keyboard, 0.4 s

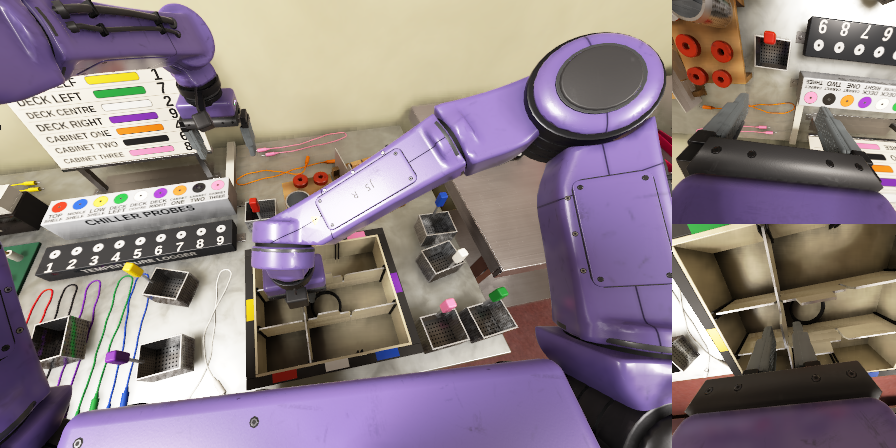R -67 517 167, 0 100 0, 98 0 19, 26. L -233 405 450, 0 100 0, -100 0 -10, 94. Base. Head -6 57. Camera 621, 0 84 54, 100 0 0

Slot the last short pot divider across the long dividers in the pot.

R> d17 r21 w54 q2
